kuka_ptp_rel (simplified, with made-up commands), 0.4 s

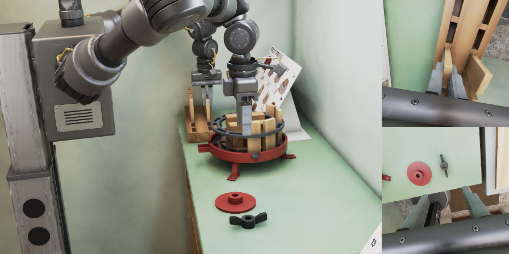R joints 139 49 -127 122 -76 27 -19, 430 -358 272, 0 0 -100, -8 -100 0, 60. L joints 112 48 -128 110 -66 7 -128, 484 372 107, 0 1 -100, -99 12 0, 11. Torso joints 711. Base. Camera 141 -1444 676, 14 93 -34, 98 -17 -6

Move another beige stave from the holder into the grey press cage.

R: PTP_REL {A1 0.11, A2 0.15, A3 0.01, A4 0.19, A5 -0.03, A6 -0.02, A7 0.05}
L: PTP_REL {A1 1.88, A2 0.21, A3 0.52, A4 0.68, A5 -1.44, A6 1.40, A7 0.36}
L: GRIP(0.0)
